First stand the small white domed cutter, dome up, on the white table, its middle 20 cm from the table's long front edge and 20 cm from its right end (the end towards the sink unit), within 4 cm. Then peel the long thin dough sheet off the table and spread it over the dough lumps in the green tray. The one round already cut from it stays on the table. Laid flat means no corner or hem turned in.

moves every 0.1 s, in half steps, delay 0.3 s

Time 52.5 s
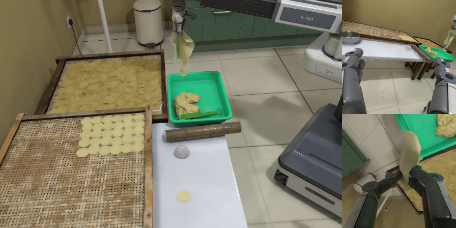C541 R504668597504592539456537418000t500499644i512511646m488511647e526615568 L646695401403507523522482596126t500575645i512426647m488426647e711678407

hold
hold
hold
hold
hold
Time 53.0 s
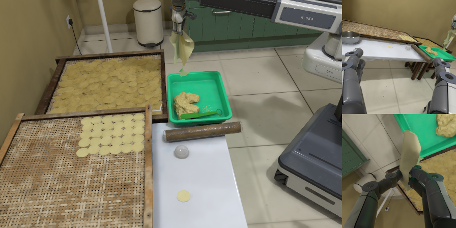C541 R504668597504592539456537418000t500499644i512511646m488511647e526615568 L646695401403507523522482596126t500575645i512426647m488426647e711678407

hold
hold
hold
hold
hold
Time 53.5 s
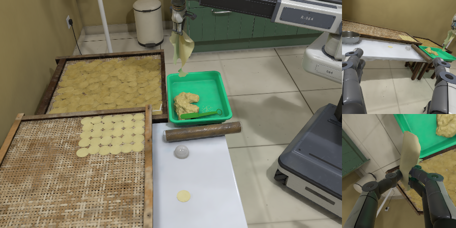C541 R504668597504592539456537418000t500499644i512511646m488511647e526615568 L646695401403507523522482596126t500575645i512426647m488426647e711678407

hold
hold
hold
hold
hold
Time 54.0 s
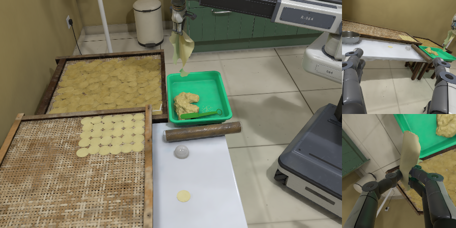C541 R504668597504592539456537418000t500499644i512511646m488511647e526615568 L646695401403507523522482596126t500575645i512426647m488426647e711678407

hold
R503510495500502500500
R507526489501502498500
R508538486501500496500
R509540484501500496500
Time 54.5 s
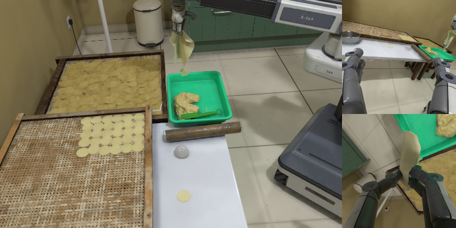C541 R504668597504592539456537419000t500499644i512511646m488511647e526615568 L646695401403507523522482596126t500575645i512426647m488426647e711678407

R508540479501500496500
R507536475501498496500
R504534470
R503530466501496498500
R504528464501496496500
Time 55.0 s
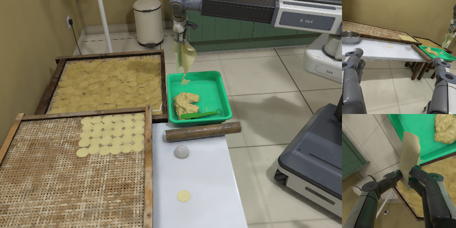C541 R506679593508591540457539419000t500499644i512511646m488511647e526624564 L646695401403507523522482596126t500575645i512426647m488426647e711678407

R504526462501496496500
R504526462
R505526460501496498500
R504526455501494496500
R502526455501494496500
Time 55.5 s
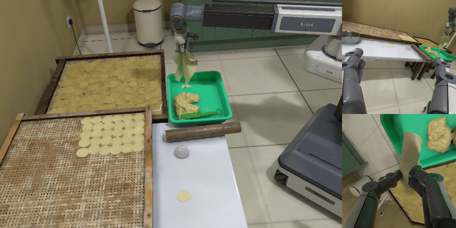C541 R507687583509591542460542418000t500499644i512511646m488511647e526632556 L646695401403507523522482596126t500575645i512426647m488426647e711678407

R503528451503494497500
R503528449503494497500
R502528447503492497500
R502528447503492497500
R500530446503492497500
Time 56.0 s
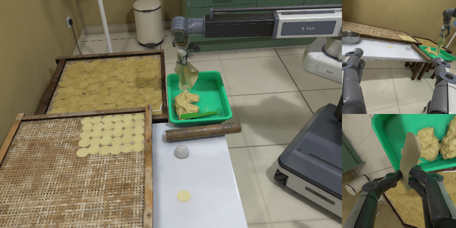C541 R508695571510589544466544417000t500499644i512511646m488511647e527639545 L646695401403507523522482596126t500575645i512426647m488426647e711678407

R500530448502492499500
R499532450504492499500
R500532448505492497500
R500532448505492497500
R499532450505490497500
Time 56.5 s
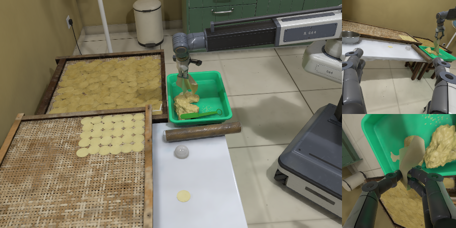C541 R508704557509588547473548416000t500499644i512511646m488511647e527648531 L646695401403507523522482596126t500575645i512426647m488426647e711678407

R499530452505490497500
R499528456505492497500
R501520467504494499500
R500514477502496499500
R501506490
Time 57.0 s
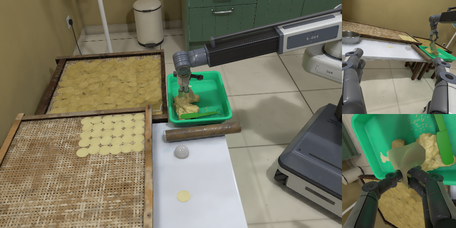C541 R507713543507585552482553417000t500499644i512511646m488511647e528657517 L646695401403507523522482596126t500575645i512426647m488426647e711678407

R501500496
hold
hold
hold
hold
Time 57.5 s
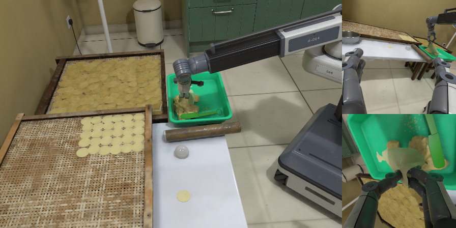C541 R507716539506584554484554418000t500499644i512511646m488511647e528661511 L646695401403507523522482596126t500575645i512426647m488426647e711678407

hold
hold
hold
hold
hold
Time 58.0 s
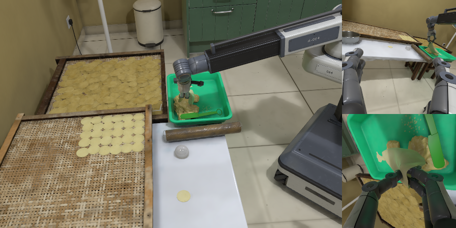C541 R507716539506584554484554418000t500499644i512511646m488511647e528661511 L646695401403507523522482596126t500575645i512426647m488426647e711678407

R500492506489500503500
R501486513478500506500
R502484517471500507500
R502484517469500506500
R504484518467500506500
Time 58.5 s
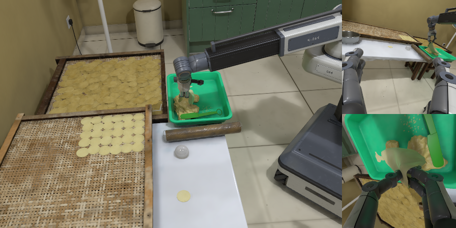C541 R507716540505587549483550415000t500499644i512511646m488511647e528660513 L646695401403507524522482596126t500575645i512426647m488426647e711678407

R504484518467500506500
R502484517469500506500
R502484517469500506500
R502486517467500506500
R504486518467500506500
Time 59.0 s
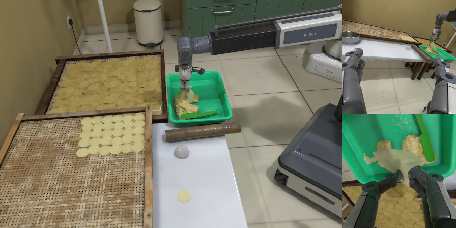C541 R507712544500597523482523404000t500499644i512511646m488511647e532651529 L646695401403507524522482596126t500575645i512426647m488426647e711678407

R504486518469500506500
R502486517469500506500
R502486517467500506500
R502486517467500506500
R504486518469500506500
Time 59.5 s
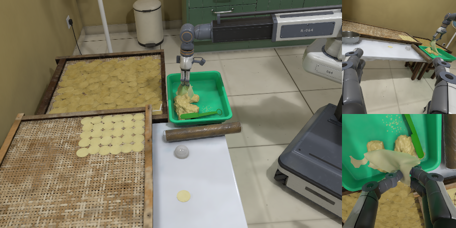C541 R507709548495600494481494402000t500499644i512511646m488511647e535647547 L646695401403507524522482596126t500575645i512426647m488426647e711678407

R504488516469500506500
R502488515473500507500
R501490513478500504500
hold
R501496502496500501500
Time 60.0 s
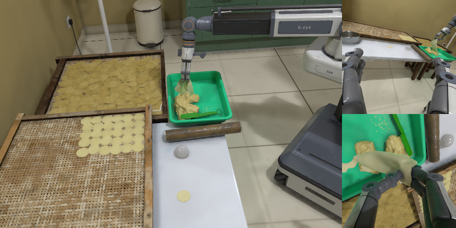C541 R508706551490594466482465408000t500500644i512511646m488511647e538647565 L646695401403507524522482596126t500575645i512426647m488426647e711678407

hold
hold
hold
hold
R501498498
